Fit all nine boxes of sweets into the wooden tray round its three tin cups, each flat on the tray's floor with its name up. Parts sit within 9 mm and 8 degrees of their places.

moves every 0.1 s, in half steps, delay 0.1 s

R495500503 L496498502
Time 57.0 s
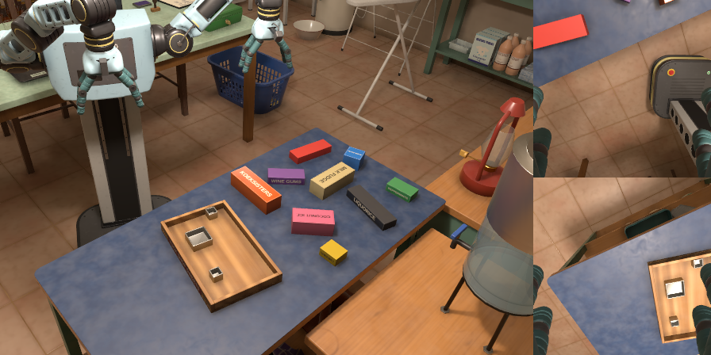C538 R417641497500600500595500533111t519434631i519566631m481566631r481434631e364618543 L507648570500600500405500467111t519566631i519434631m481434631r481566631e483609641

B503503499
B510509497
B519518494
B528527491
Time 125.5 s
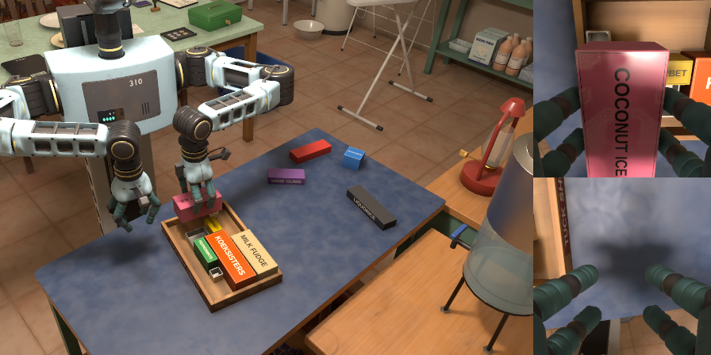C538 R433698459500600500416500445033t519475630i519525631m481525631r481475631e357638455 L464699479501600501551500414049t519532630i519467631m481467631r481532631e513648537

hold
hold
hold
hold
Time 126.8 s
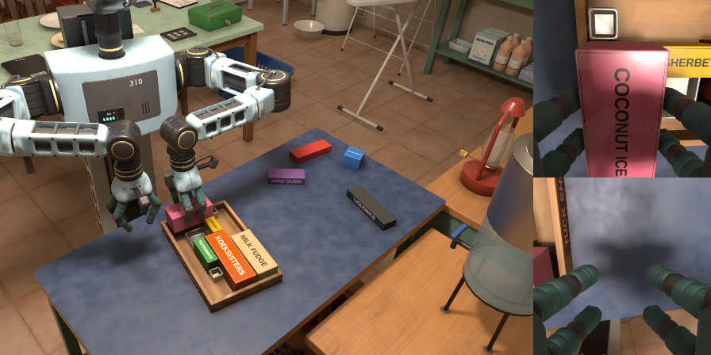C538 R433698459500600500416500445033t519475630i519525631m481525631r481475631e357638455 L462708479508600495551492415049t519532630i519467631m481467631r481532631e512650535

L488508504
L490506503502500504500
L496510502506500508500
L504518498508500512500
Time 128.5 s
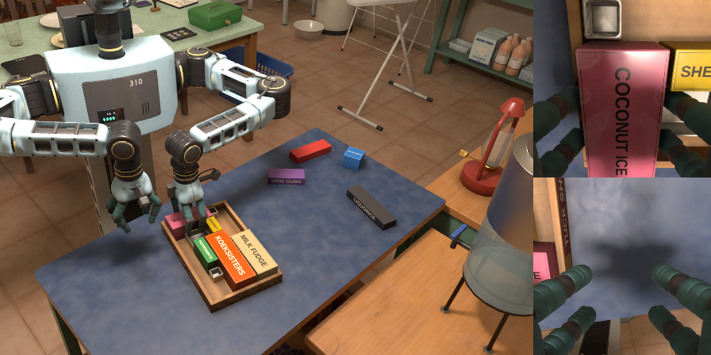C538 R434698459500600500416500445042t519471630i519529631m481529631r481471631e357638455 L461714479500600500552499414057t519537631i519463631m481463631r481536631e513655536

L520442517501502497500t500503500r500503500e511468517
L543434532503504496500t500501500i500499500m500499500
L577446555504506494500
L603466576504510491500
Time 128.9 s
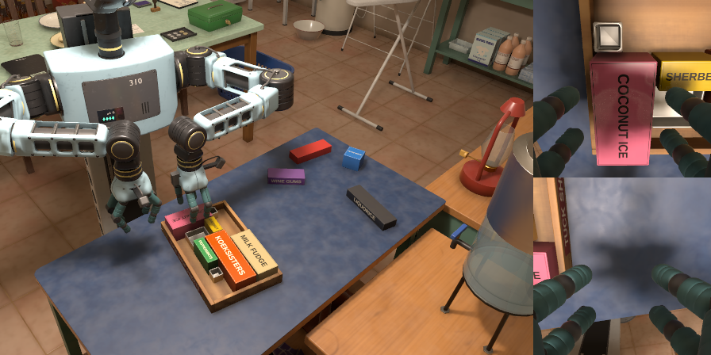C538 R433698459500600500416500445043t519471630i519530631m481530631r481471631e357637455 L467704483502600500550499413062t519539631i519461631m481461631r481539631e516650541

L621484589504512487500
L626492596507514483500
L628496595509514482500
L626496596510514484500
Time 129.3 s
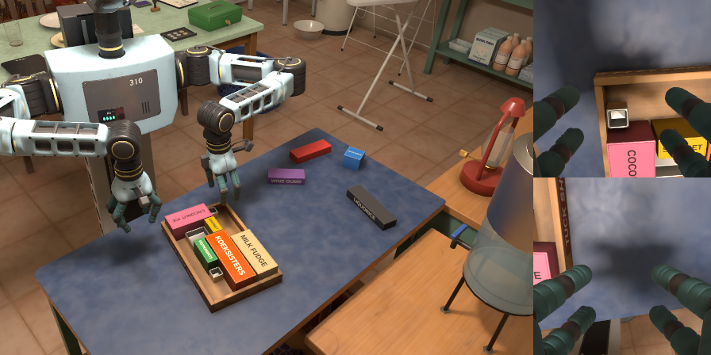C538 R434698459500600500416500445043t519471630i519530631m481530631r481471631e357637455 L488702498510600502543498410062t519539631i519461631m481461631r481539631e525650561

L629496596510514484500
L629498596510514484500
L622498591510514484500
L612498585509512487500
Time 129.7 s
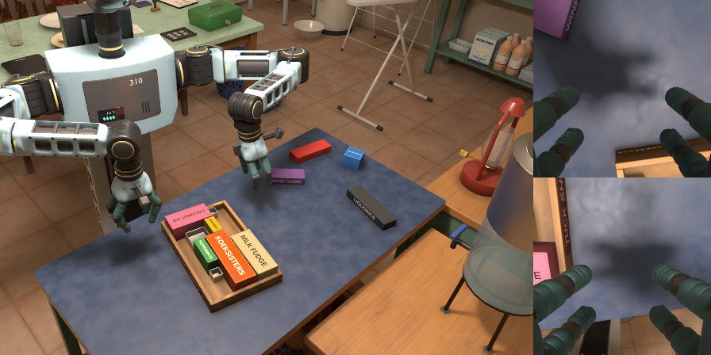C538 R434698459500600500416500445043t519471630i519530631m481530631r481471631e357637455 L509702513518598505536499407062t519539631i519461631m481461631r481539631e527652582

L591498571506508490500
L570498554505504493500
L542498535
hold
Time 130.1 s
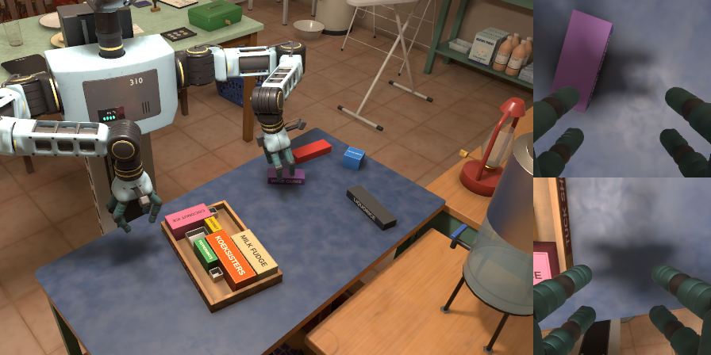C538 R434697459500600500416500445043t519471630i519530631m481530631r481471631e357637455 L522702523522597507533500405062t519539631i519461631m481461631r481539631e525654594

L505498506501502497500
L501498502
hold
hold
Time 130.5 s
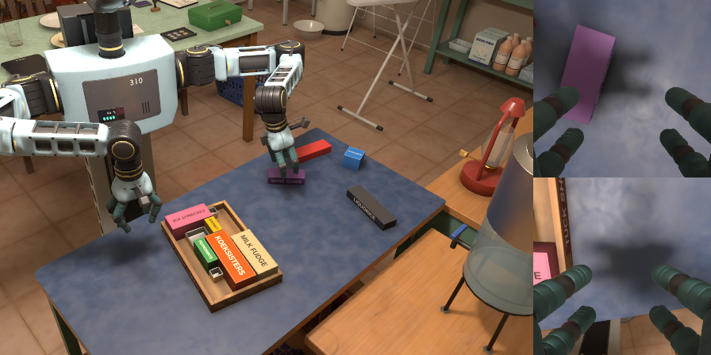C538 R434698459500600500416500445043t519471630i519530631m481530631r481471631e357637455 L523701524523597508532500405062t519539631i519461631m481461631r481539631e525654595

hold
B500502505
B499506518
B498512536
B497517551
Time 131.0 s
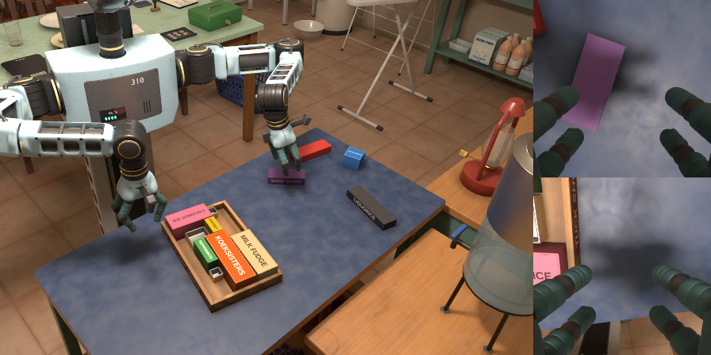C538 R441698462500600501420500441043t519471630i519530631m481530631r481471631e366637455 L527701532523597509537500407062t519539631i519461631m481461631r481539631e525654603

B497519558
B496519558
B497517550
B498512535
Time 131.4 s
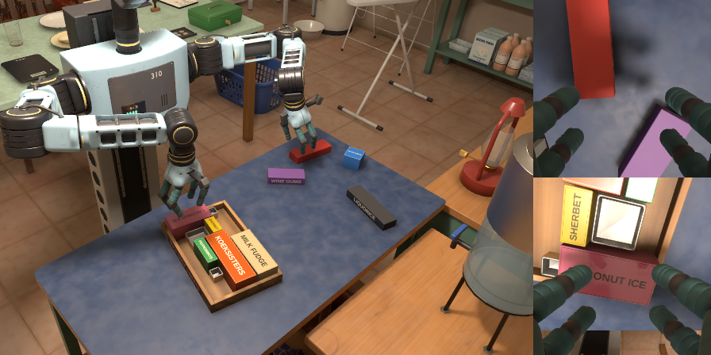C538 R465697478499600500431500428043t519471630i519530631m481530631r481471631e391637456 L538702561521597512552500415062t519539631i519461631m481461631r481539631e523654630

B499505517
hold
hold
hold
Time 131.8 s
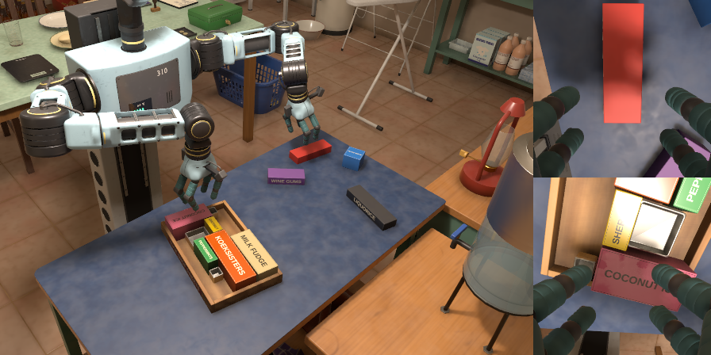C538 R468698480500600500433500426043t519471630i519530631m481530631r481470631e395637457 L538701565521597513555500416062t519539631i519461631m481461631r481539631e522654634

hold
L500516504t500503500i500497500m500497500r500503500
L498532501
L497556499
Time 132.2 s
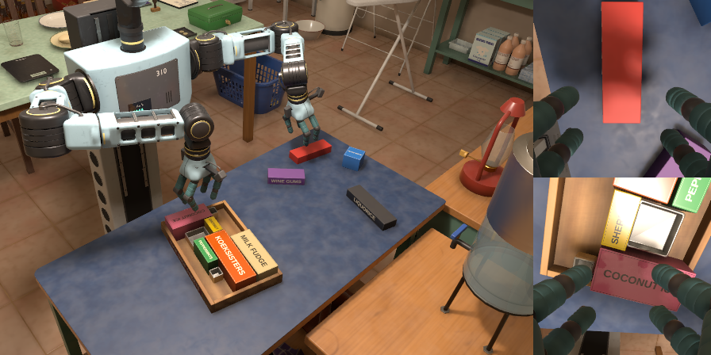C538 R468697480500600500433500426043t519471630i519530631m481530631r481470631e395637457 L539704566520597513555500416065t519541631i519459631m481459631r481541631e522654634

L498572501
L498578501
L497574504
L496558502
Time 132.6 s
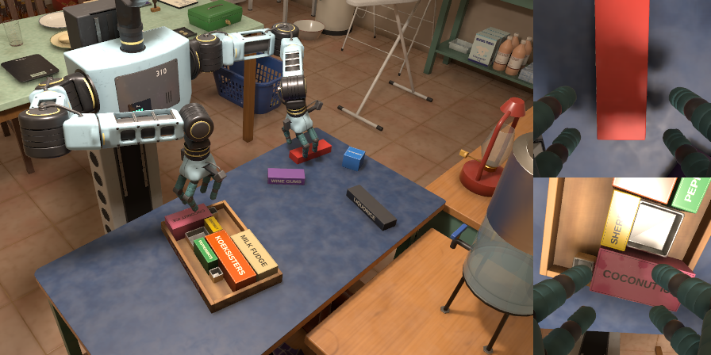C538 R468698480500600500433500426043t519471630i519530631m481530631r481470631e395637457 L539716566520597514555500416067t519542631i519458631m481458631r481542631e522656634

L496544502
hold
L498512501
hold
